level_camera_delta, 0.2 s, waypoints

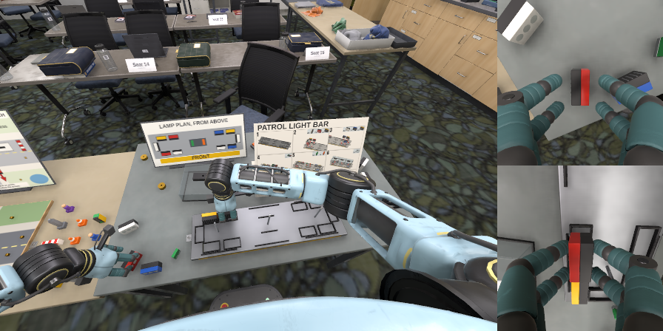R -73 611 265, 0 100 -1, 19 0 -98, 20, tips 19 -17 131, 19 19 131, -19 18 131, -19 -18 131. L -381 619 115, 7 97 25, 96 0 -29, 39, tips 19 28 130, 19 -28 131, -19 -28 131, -19 27 131. Base. Camera 1535, 0 79 61, 100 0 0

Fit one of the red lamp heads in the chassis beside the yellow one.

R503511501500500500485t500513495i500479492m500481492r500519492 L500500500i500500500m500499500r500500500 B501501500
